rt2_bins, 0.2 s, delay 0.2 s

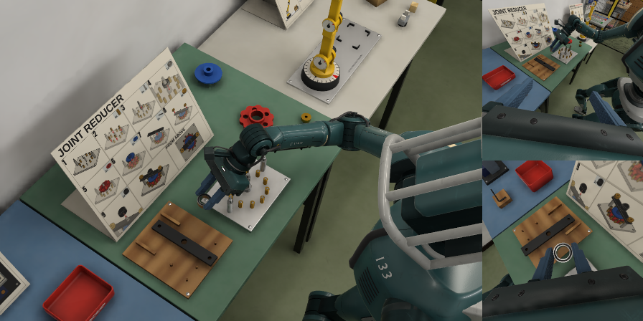R 516 -168 108, 47 42 -78, 66 -75 0, 34. L 368 266 321, 13 -85 -51, -99 -13 -3, 110. Base. Camera 303 569 1363, 10 -57 -82, -97 -24 4

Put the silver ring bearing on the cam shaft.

0 106 99 135 128 128 102 255 128 128 128 128 128 128 0 128 128 128
